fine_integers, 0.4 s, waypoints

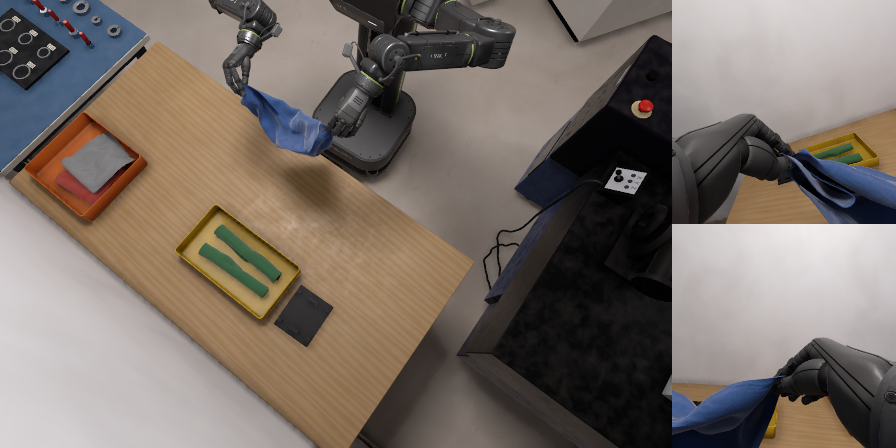R 616 -46 1159, 58 55 -60, 81 -35 47, 0, tips 11 38 105, 18 44 106, 3 41 106, -11 38 102, -23 40 92. L 614 226 1235, 35 -29 -89, -93 -19 -31, 0, tips 13 -38 103, 18 -46 107, 3 -38 105, -11 -38 102, -24 -40 91. Base. Camera 1012 503 2095, -24 -16 -96, -55 83 0
61555,-4623,115879,-21301,-17603,-13786,0,1114,3789,10487,1839,4395,10608,270,4080,10615,-1064,3846,10229,-2349,3960,9179,61431,22551,123462,-23042,19861,-7375,0,1269,-3769,10315,1839,-4569,10654,280,-3820,10531,-1096,-3806,10234,-2352,-4016,9131,0,0,0

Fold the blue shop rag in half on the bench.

61719,-4560,121665,-22269,-20490,-12514,0,1881,7870,7901,1522,1897,9307,491,2791,9873,-1063,3840,10229,-2355,3951,9178,61159,23394,118916,-23758,21549,-7915,0,1788,-7024,8135,1510,-1885,9271,496,-2722,9807,-1095,-3801,10234,-2334,-4097,9126,-15,16,1
